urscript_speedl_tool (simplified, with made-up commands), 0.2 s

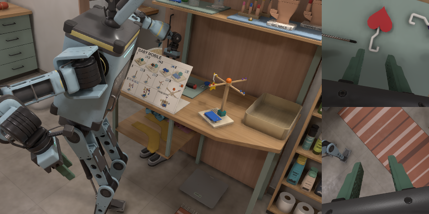R -222 614 601, 43 89 18, 40 0 -92, 42. L 126 798 1845, -12 98 -16, -81 0 59, 36. Base. Camera 900, 4 53 85, 100 -8 0

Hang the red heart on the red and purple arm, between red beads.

right: speedl(in_tool([0.000, 0.000, 0.000, 0.00, 0.00, 0.00]), a=5)
right: rq_move(157)
left: speedl(in_tool([-0.016, 0.002, 0.059, -0.01, 0.23, -0.01]), a=5)
left: rq_move(172)
set_base([0.000, 0.000, 0.00])
